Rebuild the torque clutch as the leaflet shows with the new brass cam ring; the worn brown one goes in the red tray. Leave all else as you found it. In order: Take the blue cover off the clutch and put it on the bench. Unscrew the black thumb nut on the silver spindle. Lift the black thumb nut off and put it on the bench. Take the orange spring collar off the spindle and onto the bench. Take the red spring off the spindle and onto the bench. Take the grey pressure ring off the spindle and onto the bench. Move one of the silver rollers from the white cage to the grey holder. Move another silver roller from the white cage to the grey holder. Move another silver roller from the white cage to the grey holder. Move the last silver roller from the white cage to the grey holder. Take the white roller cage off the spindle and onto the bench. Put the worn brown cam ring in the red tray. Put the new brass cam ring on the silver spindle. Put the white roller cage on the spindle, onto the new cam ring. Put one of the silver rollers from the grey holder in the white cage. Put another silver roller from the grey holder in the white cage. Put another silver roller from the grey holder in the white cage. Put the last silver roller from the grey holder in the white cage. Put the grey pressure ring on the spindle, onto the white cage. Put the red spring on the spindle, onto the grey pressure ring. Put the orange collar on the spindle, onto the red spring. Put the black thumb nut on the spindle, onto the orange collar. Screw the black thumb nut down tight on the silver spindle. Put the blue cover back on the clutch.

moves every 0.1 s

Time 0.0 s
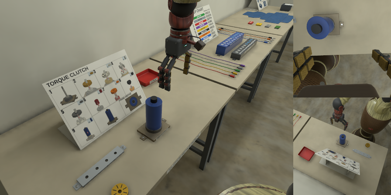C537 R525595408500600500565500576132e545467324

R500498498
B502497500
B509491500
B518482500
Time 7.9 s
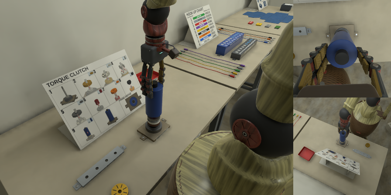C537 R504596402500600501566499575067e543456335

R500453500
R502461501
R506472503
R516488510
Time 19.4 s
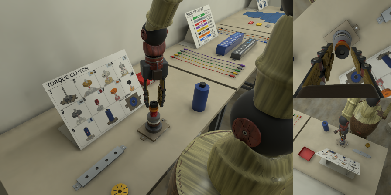C537 R504615402500600500404500473046e535463348

R501499499500509500500
R500499500500523500500
R500499500500538500500
R500498500500549500500
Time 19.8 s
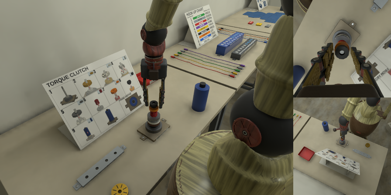C537 R503616402500600499401500513042e535463348

R501498499500554500500
R501498499500555500500
R501499499500555500500
R501499500501555500500
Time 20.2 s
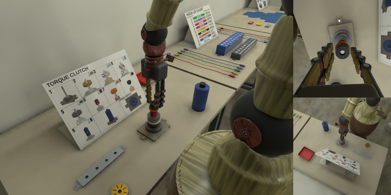C537 R503615402500600500441500580042e535463348

R501499500501555500500
R501498499500556500500
R501498499500556500500
R500498499500555500500
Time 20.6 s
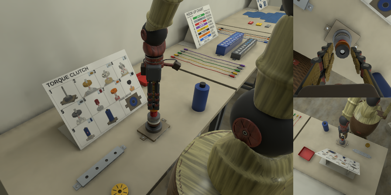C537 R504615402500600500518499598042e535463347

R500499499500555501500
R501499500500555501500
R502499500500555500500
R501498499499555500500
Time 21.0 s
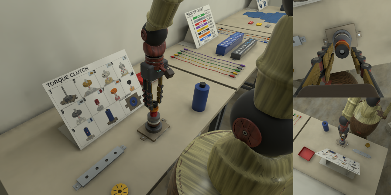C537 R504615402500600500583500555042e535463348

R500498499500555500500
R500498499500555500500
R501499499500555500500
R501499499500555500500
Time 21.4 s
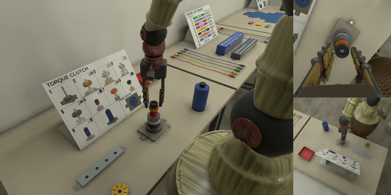C537 R503615402501600500598499478042e535463348

R501499500500555500500
R501498500500555501500
R501498499500555501500
R501499499500555500500
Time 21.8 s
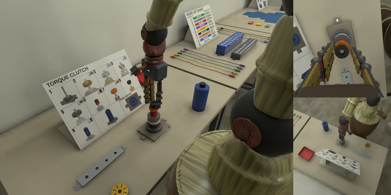C537 R504615402500600500552500414042e535463348

R500499499500555500500
R500499499500553500497
R501498499500544500507
R501498499500532500500
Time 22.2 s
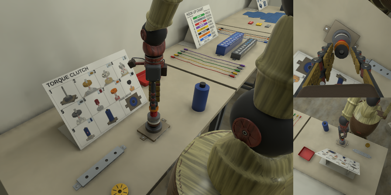C537 R504615402500600500485500401039e535463348

R501498499500518500500
hold
hold
R500499500500499500486
